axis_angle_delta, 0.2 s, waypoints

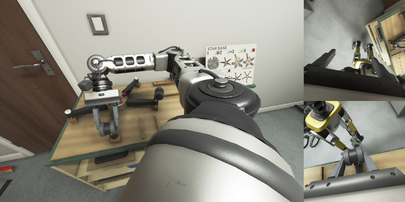R 325 -180 143, -43 48 -77, 75 66 0, 51. L 295 234 484, 0 0 -100, 0 -100 0, 110. Base. Head -60 42. Camera 82 -72 449, 37 -64 -67, -87 -50 0

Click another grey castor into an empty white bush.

right position: 0.0 0.0 -0.5; gripper: 4.1
base: 0.0 0.0 0.0
head: 0.1 0.0
